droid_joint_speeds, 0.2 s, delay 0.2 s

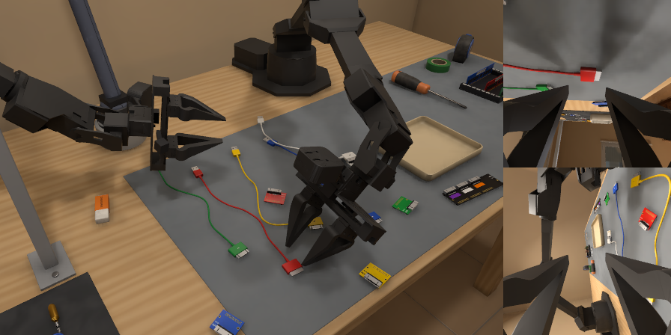R joints 71 18 120 -158 40 74, 285 31 137, 54 82 -17, -9 -15 -98, 39. L joints 35 55 48 44 67 -83, 490 5 36, -18 -66 -73, 97 -25 -2, 39. Camera 740 -326 498, -58 55 -61, 69 72 -1

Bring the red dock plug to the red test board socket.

[0.00, 0.00, 0.00, 0.00, 0.00, 0.00, 0.41, 0.00, 0.01, 0.07, 0.00, -0.08, -0.09, 0.41]
